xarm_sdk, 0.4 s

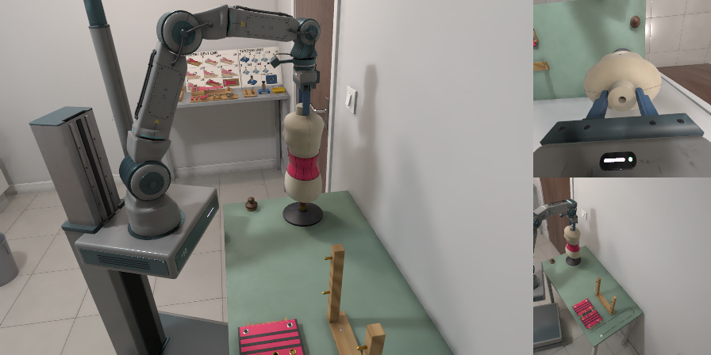R 451 326 1213, 0 -1 -100, -36 93 -1, 49. Base. Camera 594 -722 1569, -22 84 -50, 97 23 -5
arm.set_servo_cartesian([450.7, 325.9, 1212.9, -179.6, -0.2, -158.7])
arm.set_gripper_position(380)
base.move(0.0, 0.0, 0.0)

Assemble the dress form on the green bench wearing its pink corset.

arm.set_servo_cartesian([450.4, 325.9, 1212.7, -179.6, -0.2, -158.7])
arm.set_gripper_position(466)
